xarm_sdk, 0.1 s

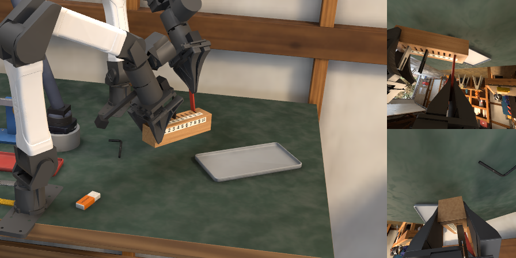R 252 -43 82, 29 36 -89, -80 60 -2, 50. L 321 82 164, 55 -42 -72, 60 80 -1, 3. Camera 612 -1382 755, -17 89 -43, 98 21 5
right.set_servo_cartesian([252.4, -43.3, 81.7, -178.8, 27.6, -126.6])
right.set_gripper_position(564)
left.set_servo_cartesian([321.3, 82.1, 163.9, -179.2, 44.1, 143.6])
left.set_gripper_position(32)

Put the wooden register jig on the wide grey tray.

right.set_servo_cartesian([252.3, -43.2, 81.7, -178.9, 27.6, -126.5])
right.set_gripper_position(451)
left.set_servo_cartesian([322.4, 81.5, 163.5, -179.2, 44.9, 143.4])
left.set_gripper_position(0)
